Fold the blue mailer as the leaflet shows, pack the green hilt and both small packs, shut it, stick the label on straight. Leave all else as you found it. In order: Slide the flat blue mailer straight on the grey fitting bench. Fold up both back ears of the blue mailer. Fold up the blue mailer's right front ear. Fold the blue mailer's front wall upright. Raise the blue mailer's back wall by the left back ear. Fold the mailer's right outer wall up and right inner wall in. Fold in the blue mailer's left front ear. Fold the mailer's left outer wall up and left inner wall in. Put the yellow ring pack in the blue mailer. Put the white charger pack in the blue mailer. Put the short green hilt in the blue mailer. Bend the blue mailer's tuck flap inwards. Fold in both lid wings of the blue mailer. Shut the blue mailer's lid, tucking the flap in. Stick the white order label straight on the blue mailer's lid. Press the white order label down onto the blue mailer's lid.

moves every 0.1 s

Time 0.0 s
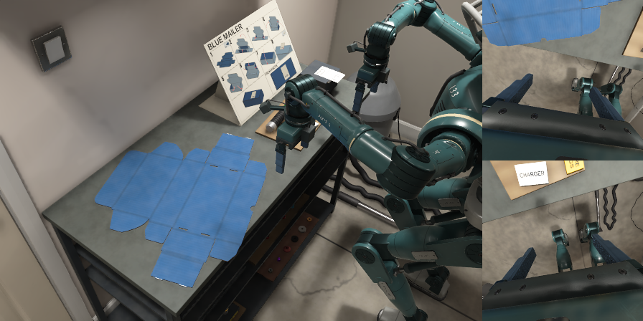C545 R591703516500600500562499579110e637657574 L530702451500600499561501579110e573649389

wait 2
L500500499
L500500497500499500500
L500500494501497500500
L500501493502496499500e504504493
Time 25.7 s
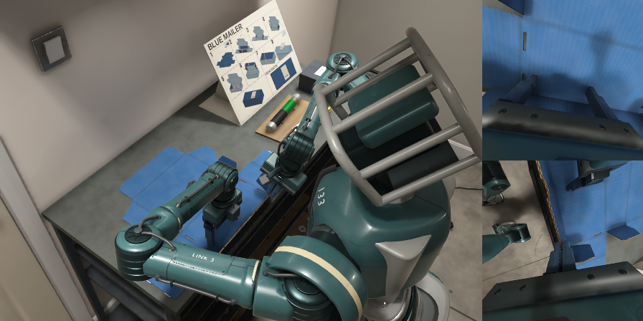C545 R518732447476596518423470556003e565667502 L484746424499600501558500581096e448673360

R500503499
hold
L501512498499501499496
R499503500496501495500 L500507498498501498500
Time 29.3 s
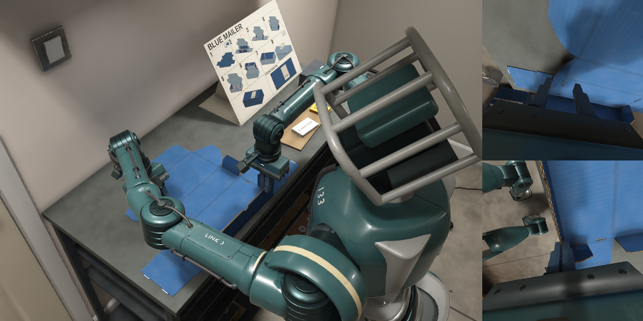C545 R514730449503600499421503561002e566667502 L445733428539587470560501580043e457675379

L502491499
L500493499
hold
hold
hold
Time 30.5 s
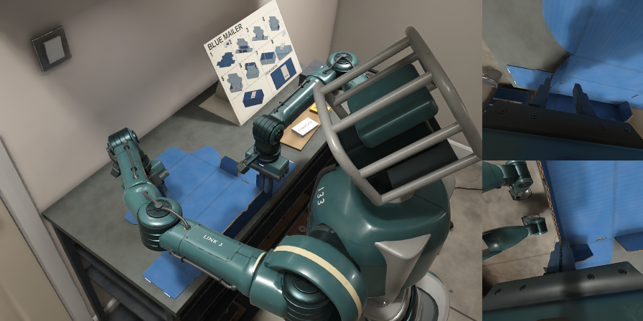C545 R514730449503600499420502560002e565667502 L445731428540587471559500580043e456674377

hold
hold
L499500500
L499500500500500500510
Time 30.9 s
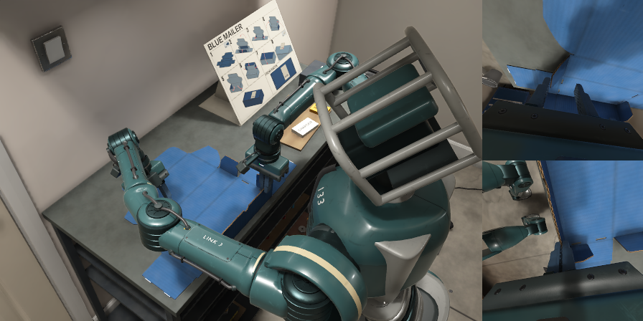C545 R514730449503600499420502560002e565667502 L445731428540587471559500580052e456674377

hold
L499501499500500500506
hold
L499503500
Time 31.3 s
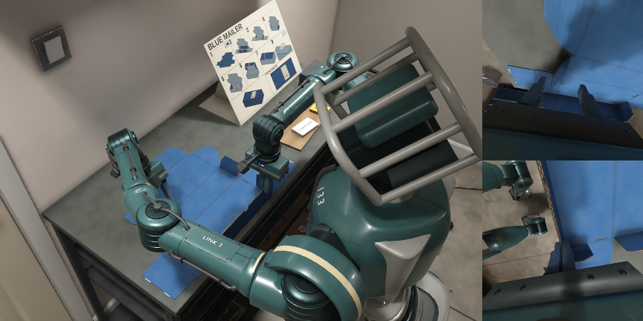C545 R514730449503600499420502560002e565667502 L445731427540587471559500580063e456674377

L500507500499500499500
L501510500
L501510500
L500507500
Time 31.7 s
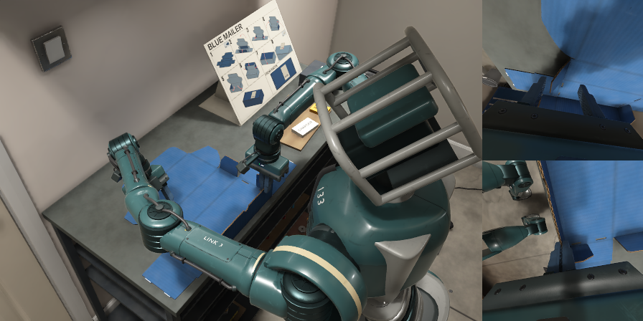C545 R514730449503600499420502560002e565667502 L445735427540587470559500580063e456676378

L500504500
L500502501500500500490
hold
L501500502500500500477
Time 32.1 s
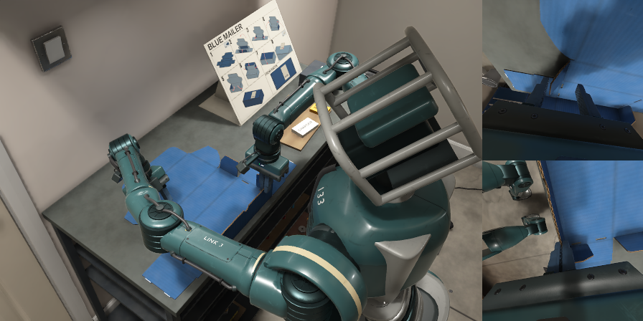C545 R514730449503600499420502560002e565667502 L445735427540587470559500580048e456677378

hold
L501500502500500500480
L501500502e501495503
L501500502500500500479e501496502
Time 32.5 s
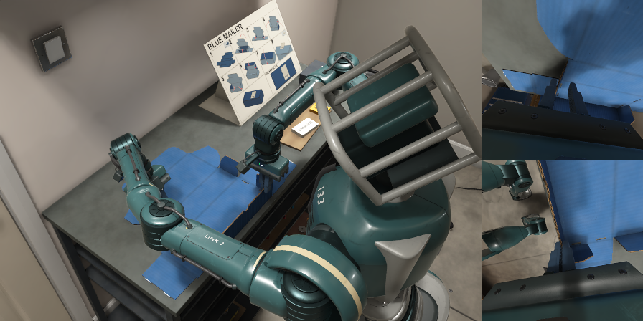C545 R514730449503600499420502560002e565667502 L446735428540587470559500580019e457676378

hold
L501500501500500500485
L501500502
hold
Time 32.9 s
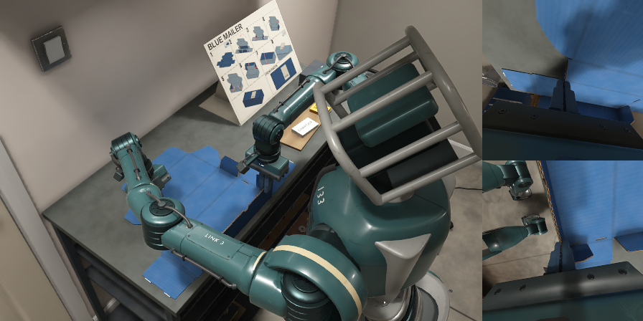C545 R514730449503600499420502560002e565667502 L446735428540587470560500580002e457676379

L501500501500500499500
hold
L501500501
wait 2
L502498500503500504500
L504496498506500508500
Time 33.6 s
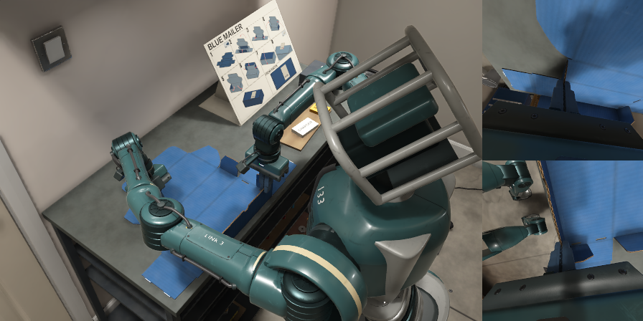C545 R514730449503600499420502560002e565667502 L446735428537588471559501580002e456675377

L505496497509500511500
L506495496511500513500
L506496495511501515500
Re501503500 L507497495511501515500e490486468
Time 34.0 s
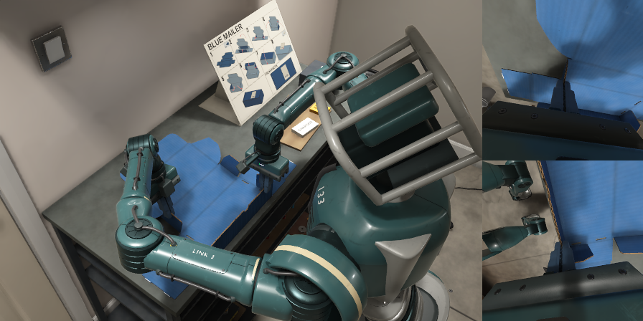C545 R514730449502600499420502560002e565667502 L449732426519597485559501580002e448670361

L507498495511500515500
L507498495511500515500
L507500495512501515500
L507500494512501515500
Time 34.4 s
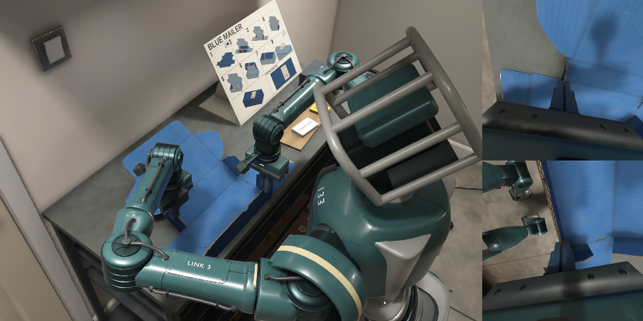C545 R514730449502600499420502560002e565667502 L452731424496600503559500580002e446665349

L506502494511500515500
L506503494510500515500
L506504494510500515500
L506505494511500515500
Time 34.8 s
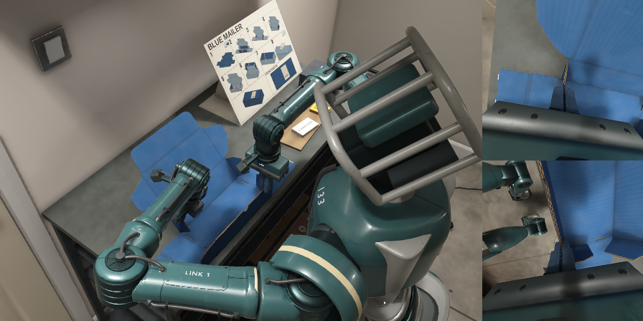C545 R514730449502600499420502560002e565667502 L456730421474595520560500580002e445664342

L506505494511500515500e500502494
L505506494510500515500
L505507495510500515500
L505508495510499515500
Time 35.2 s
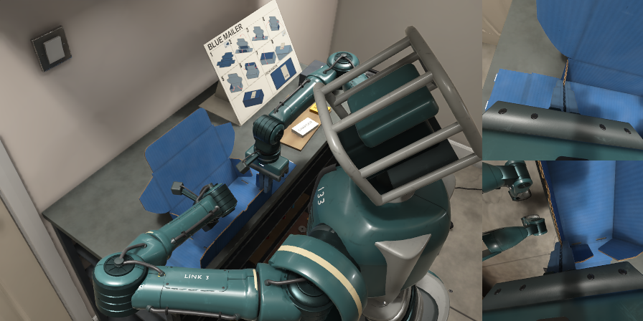C545 R514730449502600499420502560002e565667502 L460731419453581536560500580002e445666340

L505508495510499515500
L504509495510499515500
L504510496510500514500
L503510496510500514500e502521511
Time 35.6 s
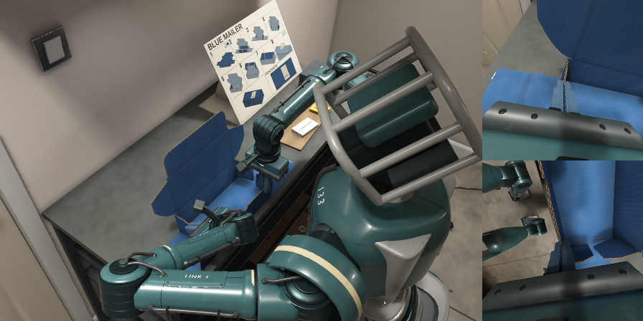C545 R514730449502600499420502560002e565667502 L463734416437561548560500580002e445675343

L503509497509499512500e502518513
L502508498506499509500
L500506499503499504500
hold
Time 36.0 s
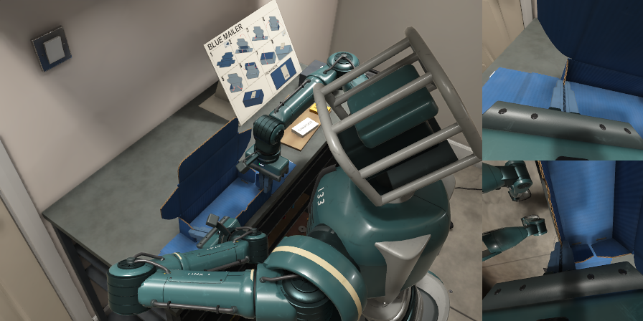C545 R514730449502600499420502560002e565667502 L464735415430547553560500580002e446681347

L498505501501500502500
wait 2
R501505499498499499518 L497504501499500500500
R501503499 L497503502498500498500
R501492501497502500500 L497502502498500498500
